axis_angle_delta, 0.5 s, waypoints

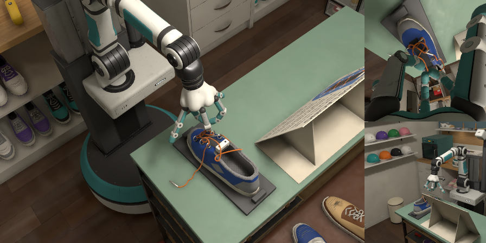R 581 16 158, 32 0 -95, 94 10 32, 12, tips 0 -14 132, 111 -36 131, 8 12 133, -9 11 133, -113 -37 129. Base. Camera 1087 -420 1114, -48 33 -81, 66 75 -8

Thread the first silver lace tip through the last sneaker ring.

position: 0.7 0.7 -1.3; rotation: -0.33 -0.01 0.94 57.7; gripper: 1.3; thumb: 0.0 -0.1 0.0; index: 0.2 -0.1 -0.1; middle: 0.0 0.0 0.0; ring: 0.0 0.0 0.0; little: 0.1 0.0 0.0
base: 0.0 0.0 0.0
